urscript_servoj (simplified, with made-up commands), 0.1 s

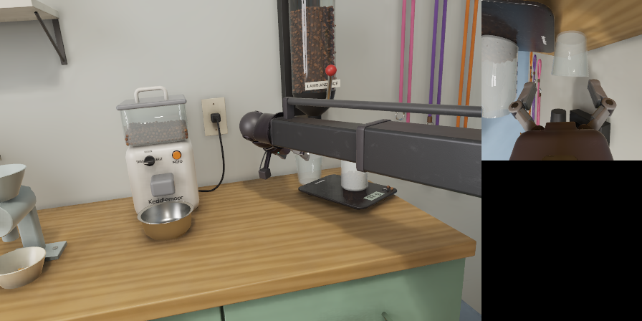R joints -69 210 214 -52 -85 80, 516 808 101, 77 -20 -61, 19 98 -9, 70. Torso joints 620. Camera -370 373 378, 79 56 -27, 56 -83 -8
servoj([-1.2124, 0.210, 0.214, -0.9095, -1.4901, 1.4003])
rq_move(0)
set_torso([0.620])

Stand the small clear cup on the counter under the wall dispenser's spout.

servoj([-1.2177, 0.207, 0.211, -0.9104, -1.4945, 1.4036])
